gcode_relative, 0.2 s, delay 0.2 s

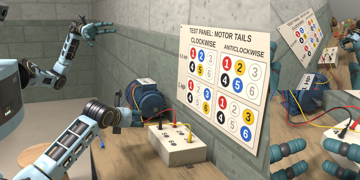R 545 -23 938, 44 78 -44, 89 -42 15, 20, tips 19 -18 109, 19 18 109, -19 18 109, -19 -18 109. L 419 312 1211, 61 -79 -7, -73 -53 -42, 112, tips 19 66 131, 19 -66 131, -19 -66 131, -19 66 131. Base. Camera 520 -834 1308, 4 95 -30, 100 -5 0

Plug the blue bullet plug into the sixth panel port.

T1 G91 G1 X-25.2 Y-5.5 Z-10.3 A-7.6 B2.3 C3.2 S20.0
T2 G91 G1 X0.0 Y-0.3 Z0.1
